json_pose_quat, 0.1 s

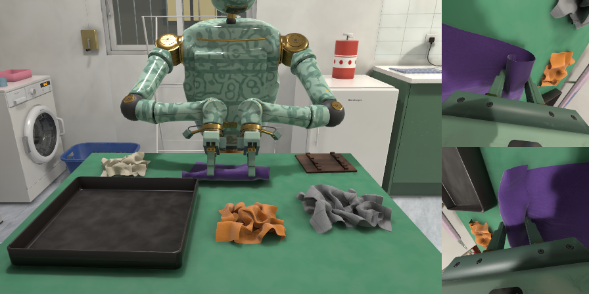R 514 -43 30, 59 1 -81, -81 -3 -59, 39. L 511 82 30, 59 1 -81, 81 2 59, 39. Base. Camera 1461 57 479, -93 -7 -36, -7 100 -1
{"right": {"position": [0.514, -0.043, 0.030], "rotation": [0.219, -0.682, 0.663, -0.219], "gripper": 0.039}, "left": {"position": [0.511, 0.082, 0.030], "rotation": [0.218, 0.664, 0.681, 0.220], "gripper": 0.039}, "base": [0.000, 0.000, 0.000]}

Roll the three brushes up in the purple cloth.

{"right": {"position": [0.511, -0.042, 0.030], "rotation": [0.253, -0.672, 0.647, -0.254], "gripper": 0.030}, "left": {"position": [0.510, 0.081, 0.032], "rotation": [0.254, 0.648, 0.670, 0.261], "gripper": 0.029}}
